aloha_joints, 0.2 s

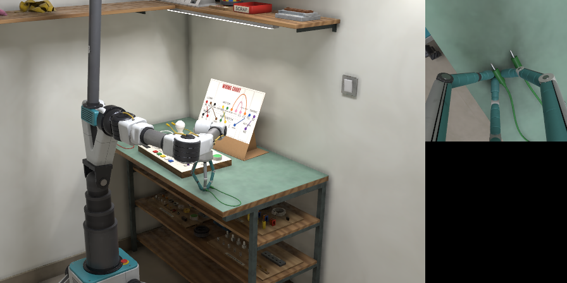R joints 101 86 -102 123 -94 84 -85, 372 -346 831, 0 0 -100, 54 -84 0, 9, tips 0 -11 199, 13 8 199, -7 2 199. Torso joints 276. Base. Camera -1061 -2292 1935, 57 75 -34, 79 -61 0
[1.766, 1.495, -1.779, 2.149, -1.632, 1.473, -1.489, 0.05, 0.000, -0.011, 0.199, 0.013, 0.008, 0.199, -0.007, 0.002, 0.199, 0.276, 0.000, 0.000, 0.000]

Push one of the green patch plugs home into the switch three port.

[1.777, 1.494, -1.765, 2.152, -1.616, 1.493, -1.486, 0.00, 0.000, -0.004, 0.196, 0.001, 0.000, 0.195, 0.004, -0.002, 0.194, 0.276, 0.000, 0.000, 0.000]
